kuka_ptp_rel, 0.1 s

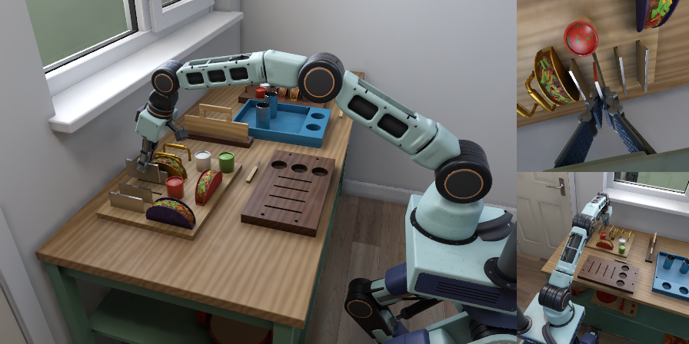R joints 2 57 6 45 -8 57 5, 804 -3 108, 37 -1 -93, 4 100 0, 4. Torso joints 221. Base. Camera 256 840 707, 22 -81 -54, -96 -27 2

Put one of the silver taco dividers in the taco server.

PTP_REL {A1 0.51, A2 -3.91, A3 0.09, A4 4.88, A5 0.20, A6 -0.93, A7 -0.03}
GRIP(0.0)
